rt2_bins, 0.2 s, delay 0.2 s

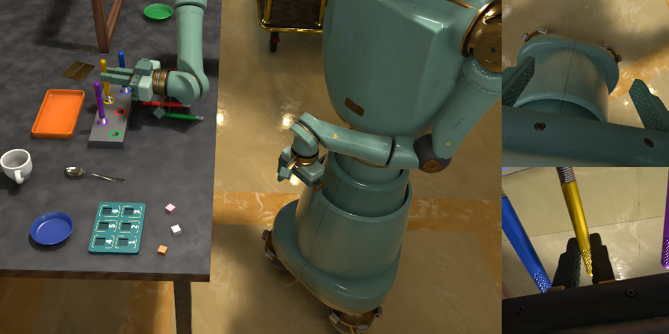R 570 -446 907, 67 -75 0, 75 67 0, 13. L 283 -22 665, 0 0 -100, 0 -100 0, 110. Camera 1046 564 1712, -49 -50 -72, -76 65 7

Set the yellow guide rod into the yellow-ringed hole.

0 129 128 129 128 128 92 255 128 128 128 128 128 128 0
